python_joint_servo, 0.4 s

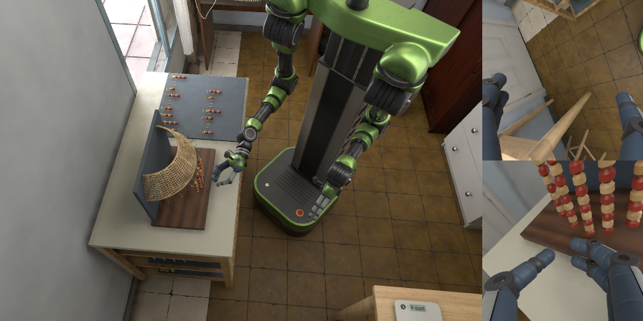R joints -12 -21 111 62 -21 55, 535 -132 81, 90 -13 -42, -25 -94 -25, 18, tips 0 -18 145, 12 17 147, -12 17 147. L joints 8 -34 134 0 -108 0, 300 252 22, 52 7 -85, -84 -11 -53, 126, tips 0 75 145, 12 -74 147, -12 -74 146. Torso joints 595. Base. Camera 917 385 1340, -36 -35 -86, -70 71 0
right.servo_j([-0.211, -0.369, 1.944, 1.082, -0.364, 0.951])
right.gripper.move(0.018)
right.move_thumb(0.000, -0.018, 0.145)
right.move_index(0.012, 0.017, 0.147)
right.move_middle(-0.012, 0.017, 0.147)
left.servo_j([0.144, -0.599, 2.347, -0.002, -1.887, -0.009])
left.gripper.move(0.126)
left.move_thumb(0.000, 0.075, 0.145)
left.move_index(0.012, -0.074, 0.147)
left.move_middle(-0.012, -0.074, 0.146)
torso.move(0.595)
base.move(0.000, 0.000, 0.000)

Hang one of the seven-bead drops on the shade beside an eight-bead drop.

right.servo_j([0.030, -0.379, 2.155, 0.857, -0.907, 1.364])
right.move_middle(-0.012, 0.016, 0.146)
